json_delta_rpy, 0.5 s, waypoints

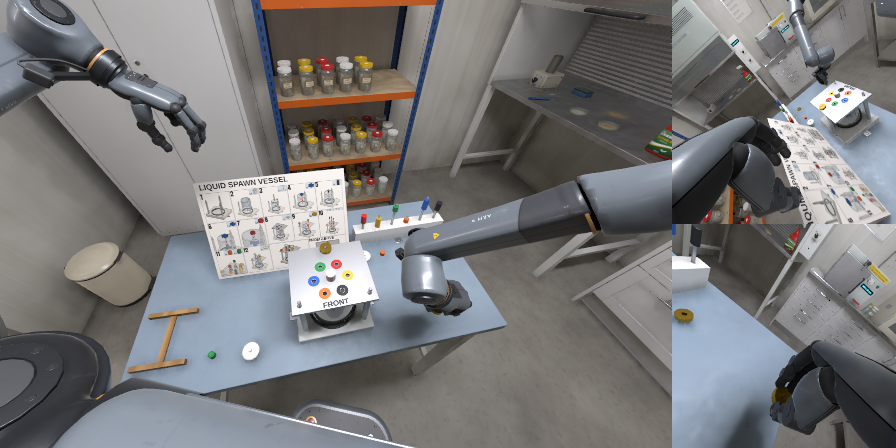R 411 -192 95, -1 0 -100, 37 -93 -1, 19, tips 17 29 123, 25 64 124, 6 66 124, -13 40 58. L 523 420 412, 0 0 -100, -33 94 0, 40, tips 16 -18 123, 26 -75 125, 6 -75 125, -13 -40 67. Base. Head 10 48. Camera 128 14 671, 66 12 -74, 18 -98 0

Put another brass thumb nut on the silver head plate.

{"right": {"position": {"x": -16.8, "y": 83.2, "z": 110.0}, "rotation": {"roll": -0.1, "pitch": 0.2, "yaw": 0.0}, "grip": 0.05, "thumb": {"thumb_x": 4.0, "thumb_y": 30.0, "thumb_z": -12.0}, "index": {"index_x": -1.0, "index_y": -15.0, "index_z": -5.0}, "middle": {"middle_x": 0.0, "middle_y": -16.0, "middle_z": -7.0}, "ring": {"ring_x": 0.0, "ring_y": 1.0, "ring_z": -1.3}}, "left": {"position": {"x": 0.0, "y": 0.5, "z": -0.1}, "thumb": {"thumb_x": 0.1, "thumb_y": 0.8, "thumb_z": -0.2}, "index": {"index_x": -0.1, "index_y": -0.1, "index_z": 0.0}, "middle": {"middle_x": 0.0, "middle_y": 0.1, "middle_z": 0.0}, "ring": {"ring_x": -0.2, "ring_y": 0.0, "ring_z": 0.1}}}
